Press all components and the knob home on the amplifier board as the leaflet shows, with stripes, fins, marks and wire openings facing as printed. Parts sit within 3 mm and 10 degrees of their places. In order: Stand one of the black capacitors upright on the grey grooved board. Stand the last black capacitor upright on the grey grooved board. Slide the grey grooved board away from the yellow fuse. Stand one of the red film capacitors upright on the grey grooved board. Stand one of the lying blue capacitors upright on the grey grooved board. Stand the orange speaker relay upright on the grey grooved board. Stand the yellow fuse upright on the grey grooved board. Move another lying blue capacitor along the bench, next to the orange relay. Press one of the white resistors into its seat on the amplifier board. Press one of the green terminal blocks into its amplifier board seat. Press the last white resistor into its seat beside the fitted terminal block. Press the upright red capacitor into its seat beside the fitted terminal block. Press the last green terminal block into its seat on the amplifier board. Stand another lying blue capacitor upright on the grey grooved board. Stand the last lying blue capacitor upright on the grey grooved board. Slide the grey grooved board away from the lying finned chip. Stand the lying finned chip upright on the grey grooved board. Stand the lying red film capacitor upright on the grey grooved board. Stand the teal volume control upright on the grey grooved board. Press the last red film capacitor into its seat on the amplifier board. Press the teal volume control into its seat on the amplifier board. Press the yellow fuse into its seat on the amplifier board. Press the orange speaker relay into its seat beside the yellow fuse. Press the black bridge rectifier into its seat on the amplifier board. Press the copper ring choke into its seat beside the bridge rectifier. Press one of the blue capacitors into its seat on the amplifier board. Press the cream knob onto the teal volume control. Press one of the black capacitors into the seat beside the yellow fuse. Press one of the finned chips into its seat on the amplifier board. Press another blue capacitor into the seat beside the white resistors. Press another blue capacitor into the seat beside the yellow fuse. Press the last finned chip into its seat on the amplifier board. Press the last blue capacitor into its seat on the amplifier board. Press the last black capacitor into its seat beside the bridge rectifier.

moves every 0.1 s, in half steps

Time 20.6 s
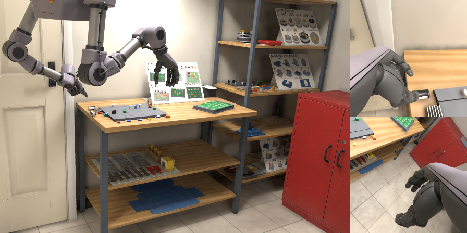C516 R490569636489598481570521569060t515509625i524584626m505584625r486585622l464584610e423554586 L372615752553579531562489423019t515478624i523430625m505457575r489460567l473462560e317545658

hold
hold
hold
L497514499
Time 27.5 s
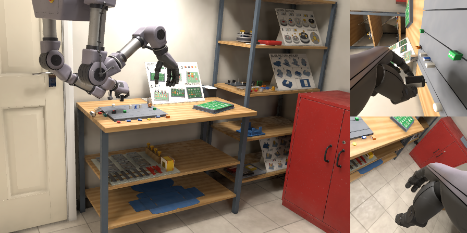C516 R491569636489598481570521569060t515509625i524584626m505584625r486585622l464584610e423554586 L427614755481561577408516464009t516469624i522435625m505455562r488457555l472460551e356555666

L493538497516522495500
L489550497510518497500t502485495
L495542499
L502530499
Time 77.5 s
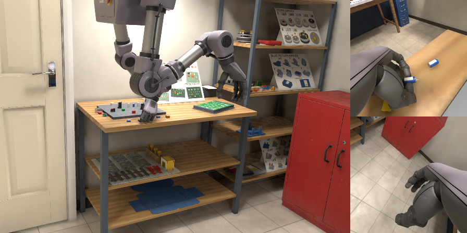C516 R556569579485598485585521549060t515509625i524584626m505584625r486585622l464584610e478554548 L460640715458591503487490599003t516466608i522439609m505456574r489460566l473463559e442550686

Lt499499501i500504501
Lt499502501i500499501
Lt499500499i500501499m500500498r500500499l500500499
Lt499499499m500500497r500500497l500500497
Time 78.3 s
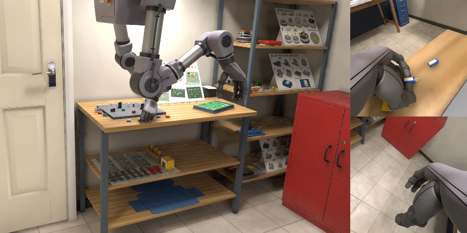C516 R556569579485598485585521549060t515509625i524584626m505584625r486585622l464584610e478554548 L460640715458591504487490599002t516466607i522441608m505456569r489460561l473463555e442550686

Li500502500m500500497r500499498l500499498
hold
L500496500
L499486498
L500466500r500500499l500499500
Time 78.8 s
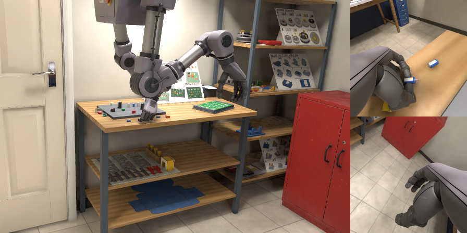C516 R556569579485598485585521549060t515509625i524584626m505584625r486585622l464584610e478554548 L460639715458591504487490599002t516466608i522442609m505456567r488459560l473462554e441550685

L500448500t500498499
L500442500m500500501r500500501l500500501
L498446501r500500501
L498464501
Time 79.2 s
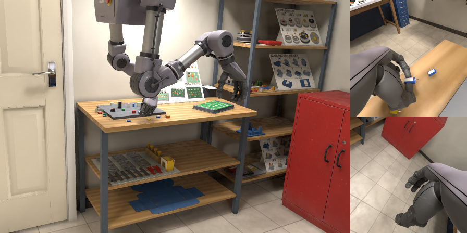C516 R556569579485598485585521549060t515509625i524584626m505584625r486585622l464584610e478554548 L460628715458591504487490599002t516466608i522442609m505456567r488459560l473461554e432551684

L500484500
hold
Li500502499
hold
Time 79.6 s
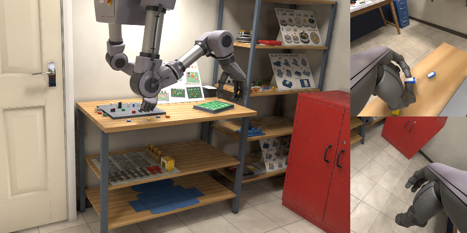C516 R556569579485598485585521549060t515509625i524584626m505584625r486585622l464584610e478554548 L460626715458591504487490599002t516466608i522442609m505456568r488459560l473461555e431551684

B506499500
B518496500
B532492500
B544489500
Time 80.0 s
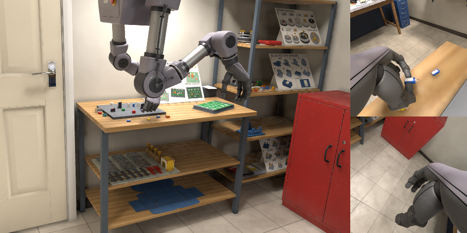C516 R559569581485598485585521549060t515509625i524584626m505584625r486585622l464584610e484554550 L463626716458591504487490599002t516466608i522442609m505456568r488459560l473461555e437551686

B553487500
B560485500
B562484499
B563484499
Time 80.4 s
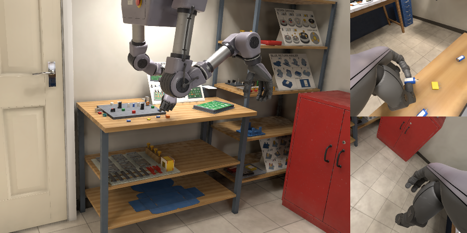C516 R582569587485598485585521549060t515509625i524584626m505584625r486585622l464584610e508554557 L486626722458591504487490599002t516466608i522442609m505456568r488459560l473461555e461551693

B559485500
B555486500
B545489500
B535491500
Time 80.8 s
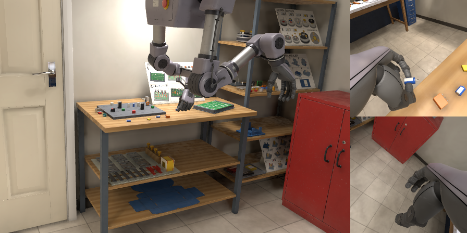C516 R609568594485598485585521548060t515509625i524584626m505584625r486585622l464584610e531554563 L514626730458591504487490599002t516466608i522442609m505456568r488459560l473461555e484551699

B523494500
B510498500
hold
hold
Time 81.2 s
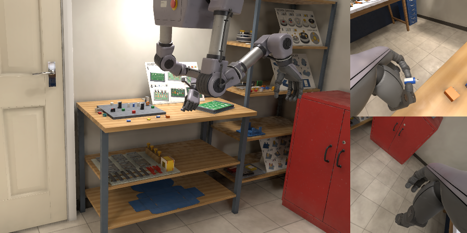C516 R615569596485598485585521548060t515509625i524584626m505584625r486585622l464584610e537554565 L519626732458591504487490599002t516466608i522442609m505456568r488459560l473461555e490551701

hold
hold
hold
hold
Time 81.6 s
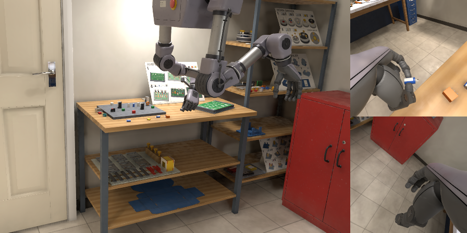C516 R614569596485598485585521548060t515509625i524584626m505584625r486585622l464584610e536554565 L519626731458591504487490599002t516466608i522442609m505456568r488459560l473461555e489551701

L487500498505492509500
L473502498510486517500
L460502498513480525500
L452502498516474530500
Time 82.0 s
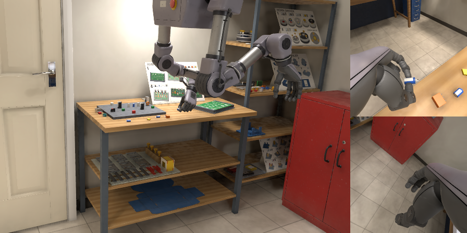C516 R614569596485598485585521548060t515509625i524584626m505584625r486585622l464584610e536554565 L512626731446584504478481596002t516466608i522442609m505456568r488459560l473461555e488551700

L442500497523468538500
L436500494527466542500
L430498493532462546500
L425496491539456549500
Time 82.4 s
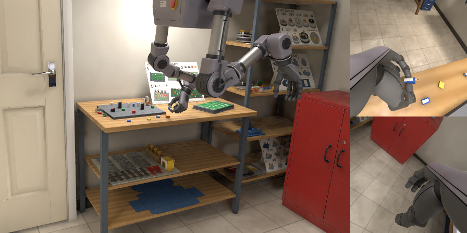C516 R615569596485598485585521548060t515509625i524584626m505584625r486585622l464584610e537554565 L498625730421562501465453581002t516466608i522442609m505456568r488459560l473461555e482552698

L419494490545452552500
L418492488549452555500
L420490487552452555500
L423490488555452553500
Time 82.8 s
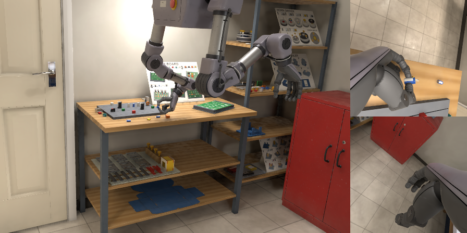C516 R615569596485598485585521548060t515509625i524584626m505584625r486585622l464584610e537554565 L480622726405528486468417545002t516466608i522442609m505456568r488459560l473461555e474551695

L423490488560454550500
L427490490562456549500
L429492491565458547500
L430492493568460543500
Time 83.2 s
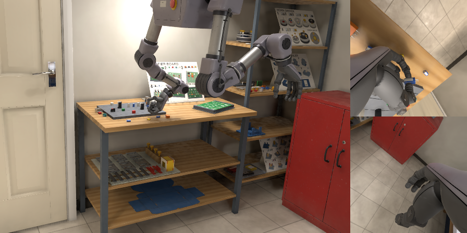C516 R615569596485598485585521548060t515509625i524584626m505584625r486585622l464584610e537554565 L465619723407506463495400496002t516466608i522442609m505456568r488459560l473461555e465550691

L430492493571462541500
L431490494573464540500
L433490498576468538500t501498499i500503499
L434490502579470535500t501497499
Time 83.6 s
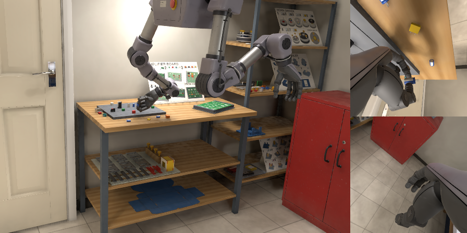C516 R615569596485598485585521548060t515509625i524584626m505584625r486585622l464584610e537554565 L451617721418506443529419450002t516466608i522442609m505456568r488459560l473461555e456547688

L436490506579474532500m500500499r500500499l500500499
L435486508581476531500
L441486510578480526500
L443486510575486520500
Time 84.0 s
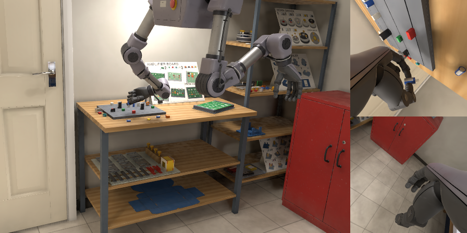C516 R615569596485598485585521548060t515509625i524584626m505584625r486585622l464584610e537554565 L440616722425522438551459424001t516466608i522442609m505456567r488459559l473461554e448543685

L449484512569490517500
L456484512562492514500
L464488514553494510500
L470492513545496508500
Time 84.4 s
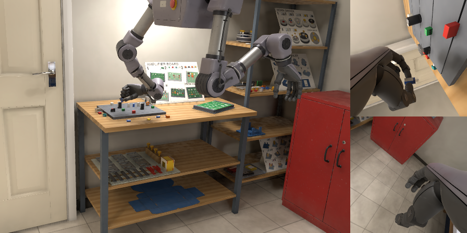C516 R614569596485598485585521548060t515509625i524584626m505584625r486585622l464584610e537554565 L430613725425542448559506419001t516466608i522442609m505456567r488459559l473461554e443540683

L476506510536498506500t501498499
L482522506528500504500l500500501
L492530502515500502500m500500501r500500501
L498528501505500501500
